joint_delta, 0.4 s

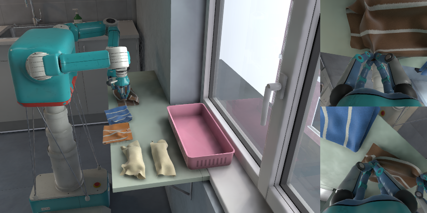R joints 96 24 -93 99 92 -70 11, 380 -4 54, 0 0 -100, 14 99 0, 0, tips 0 -4 123, 4 0 127, 0 7 127, -10 0 127. L joints 84 48 -89 125 -98 75 64, 334 138 52, -2 0 -100, 86 -52 -1, 3, tips 0 9 124, 8 0 123, 0 -8 124, -9 0 123. Torso joints 383. Base. Camera 376 -1494 768, 12 88 -47, 99 -14 -1

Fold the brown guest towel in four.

R519514524501529478510500t500526478i454500458m500456458r544500458 L524524526499545512457497t500472478i464500467m500537465r536500468 B500500500
